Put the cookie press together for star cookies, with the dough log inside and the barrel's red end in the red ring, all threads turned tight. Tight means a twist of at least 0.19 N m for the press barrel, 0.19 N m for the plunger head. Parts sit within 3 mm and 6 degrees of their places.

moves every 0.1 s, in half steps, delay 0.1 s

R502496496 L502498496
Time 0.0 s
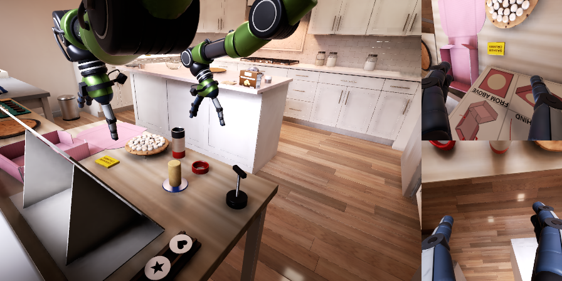C525 R498573458500600500421500561126t500425646i512574647m488574647e541487410 L421555400470588538572546448126t500575645i512426647m488426647e481493321

B500498502
B498492506
R503498497 B496483512
B495474519
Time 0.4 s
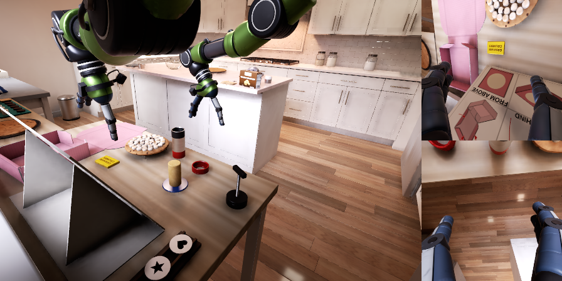C525 R497573459500600500420500560126t500425646i512574647m488574647e541487411 L421555399470588537573546449126t500575645i512426647m488426647e481493321

B494466525
B492459531
B491452536
B490446541
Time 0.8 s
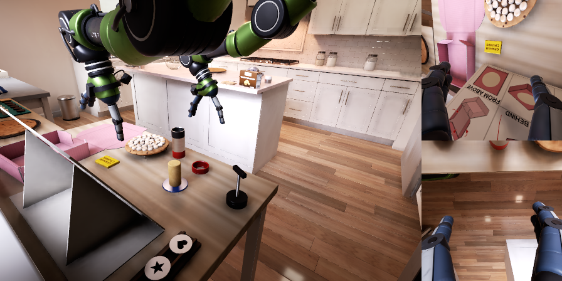C525 R497573463500600500416500554126t500425646i512574647m488574647e544487417 L426555398467588535576546455126t500575645i512426647m488426647e490493324

B490441544
B489437547
B489434549
B488432550
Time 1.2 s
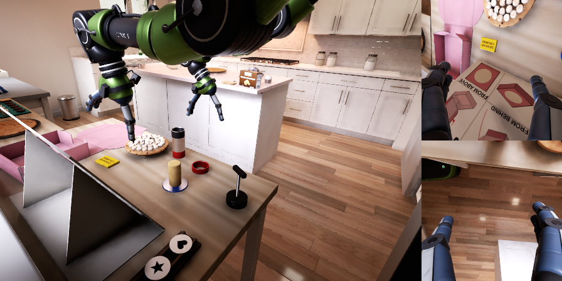C525 R495573469500600500410500543126t500425646i512574647m488574647e547487430 L433555396463588530581546465126t500575645i512426647m488426647e505493331

B488432550
B488433550
B489436549
B490439546
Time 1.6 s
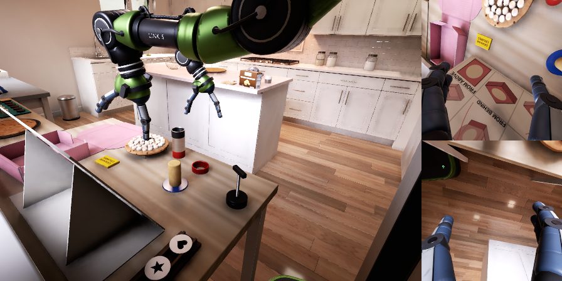C525 R493573477500600500404500529126t500425646i512574647m488574647e549487445 L442555395459588525586546477126t500575645i512426647m488426647e523493341

B490443543
B491448539
B491454534
R504496495 B493461529
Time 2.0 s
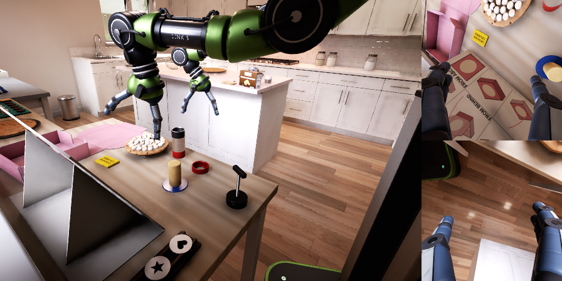C525 R489573482500600500402500518126t500425646i512574647m488574647e549487457 L448555395456588520588546487126t500575645i512426647m488426647e536493351

B494469523
B495477517
B497486511
hold
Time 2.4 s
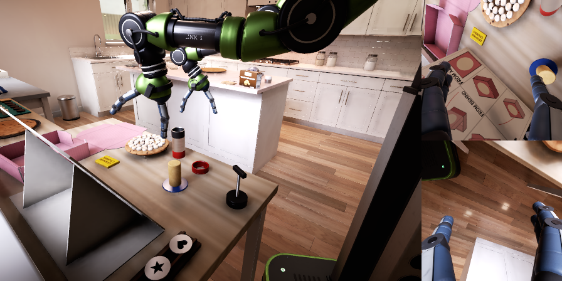C525 R488573486500600500401500512126t500425646i512574647m488574647e549487465 L452555396455588517588546492126t500575645i512426647m488426647e543493358

hold
hold
hold
hold
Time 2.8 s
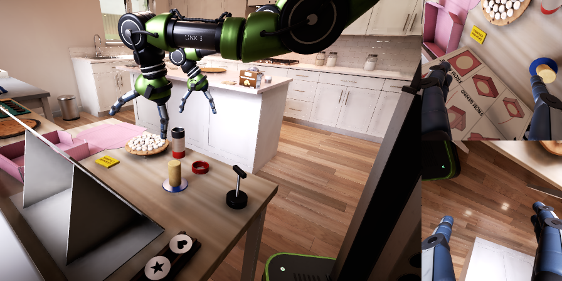C525 R487573484500600500401500511126t500425646i512574647m488574647e549487465 L452555395455588517588546493126t500575645i512426647m488426647e543493358

hold
hold
hold
hold
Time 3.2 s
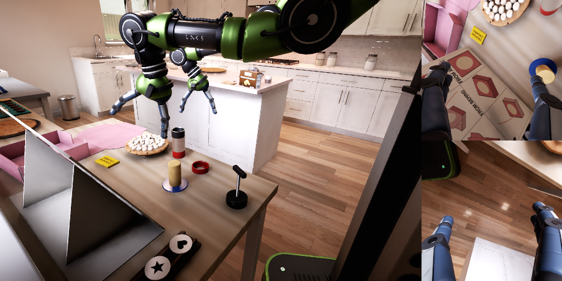C525 R488573485500600500401500511126t500425646i512574647m488574647e549487466 L452555395455588517588546493126t500575645i512426647m488426647e544493359

Rt500501500i500499500m500499500 L503500493500498500500t500499500i500501500m500501500
Rt500509500i500491500m500491500 L510504480503484497500t500491500i500509500m500509500
Rt500512500i500488500m500488500 L520512463508466497500t500488500i500512500m500512500
Rt500511500i500489500m500489500 L536524435514438493500t500489500i500511500m500511500
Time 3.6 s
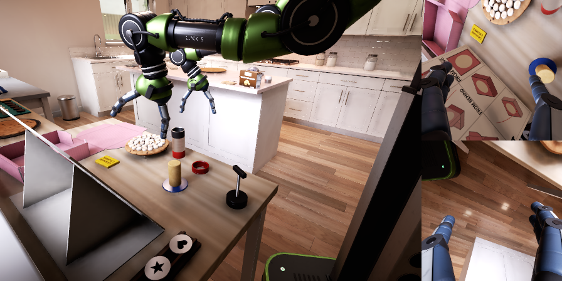C525 R487573485500600500401500511121t500430646i512568647m488568647e549487466 L452556394455588515589546497122t500570646i512431647m488431647e544493358

Rt500510499i500490499m500490499 L547532409519416491500t500489500i500511500m500511500
Rt500511500i500489500m500489500 L558540388523396486500t500489500i500511500m500511500
Rt500511500i500489500m500489500 L562542376526386485500t500489500i500511500m500511500
Rt500512500i500488500m500488500 L564544373526382485500t500489500i500511500m500511500
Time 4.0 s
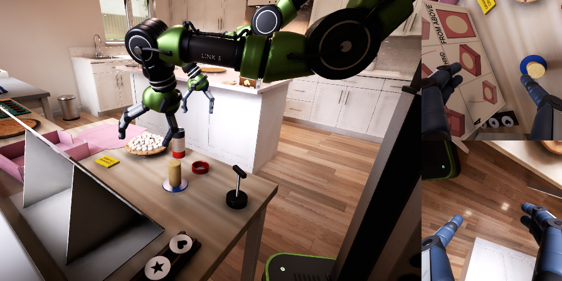C525 R488573485500600500401500511093t500444646i512554647m488554647e549487466 L460561379456590503581538544093t500556646i512445647m488445647e553502351

Rt500511500i500489500m500489500 L565546371526382485500t500489500i500511500m500511500
Rt500511500i500489500m500489500 L563544375526384485500t500489500i500511500m500511500
Rt500506500i500496500m500496500 L562544378526386485500t500489500i500511500m500511500
Rt500502500i500498500m500498500 L553538388525394487500t500495500i500504500m500504500
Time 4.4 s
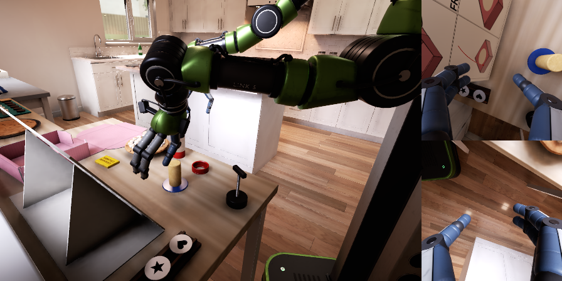C525 R487573485500600500401500511067t500457646i512542647m488542647e549487466 L470569357467594490536522591068t500543646i512458647m488458647e567510341

Rt500505499i500496499m500496499 L548536394522400488500i500502500m500502500
Rt500512498i500490499m500490499 L541536396522402488500t500495499i500504499m500504499
Rt500503500i500497500m500497500 L539538395522400488500t500487497i500510498m500510498
Rt500497500i500501500m500501500 L530540398522400488500t500496500i500503500m500503500
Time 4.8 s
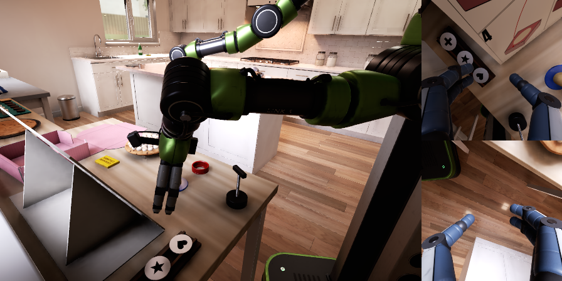C525 R488573485500600500401500511054t500465645i512536646m488536646e549487466 L478576339482598488480508598057t500537645i512463646m488463646e578514336

Rt500494501 L522540405521404487500t500502501i500499501m500499501
Ri500503500m500503500 L507540416517410485500t500506501i500496501m500496501
L497538429515418485500
L486532444512432488500
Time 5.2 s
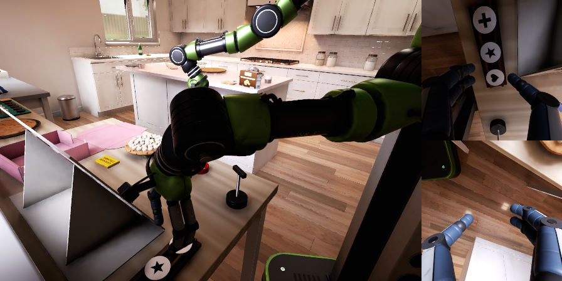C525 R488573485500600500401500511061t500460646i512538646m488538646e549487466 L482583324495600494431501573054t500536646i512465647m488465647e581514333

L484524461508446490500
L488514478505468493500
L494506489502484496500
hold
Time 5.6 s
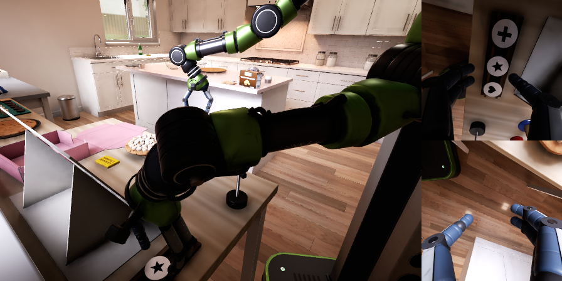C525 R487573485500600500401500511062t500460646i512539646m488539646e549487466 L479587317503600499413503550056t500537645i512464647m488464647e576513331

hold
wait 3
L504498502
hold
hold
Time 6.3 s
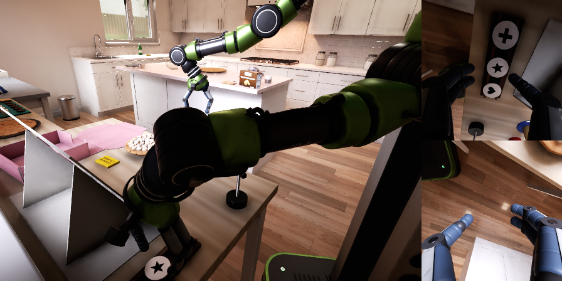C525 R487573485500600500401500511062t500460646i512539646m488539646e549487466 L479587317503600499413503549056t500537645i512464647m488464647e575513330

hold
L498510504
L492524508499500502500
L488538512
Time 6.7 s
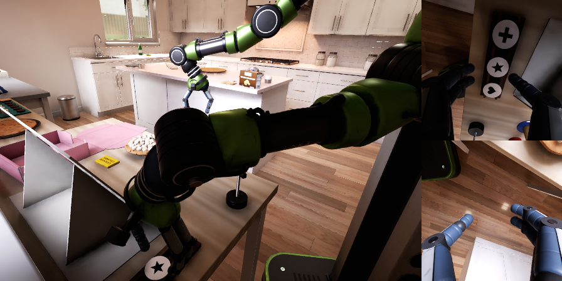C525 R488573485500600500401500511062t500460646i512539646m488539646e549487466 L479588318503600499413503549056t500537645i512464647m488464647e575513331

L488546512
L492550510
L496544505
L502530501
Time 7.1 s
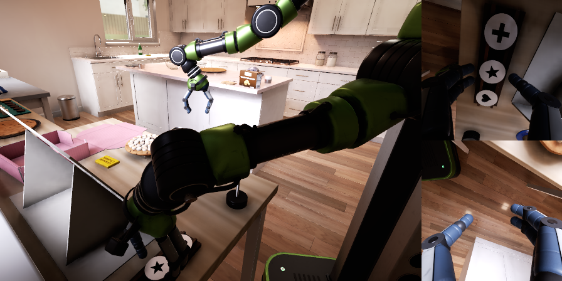C525 R487573485500600500401500511062t500460646i512539646m488539646e549487466 L477596319502600499413503549056t500537645i512464647m488464647e572511330

hold
hold
hold
hold
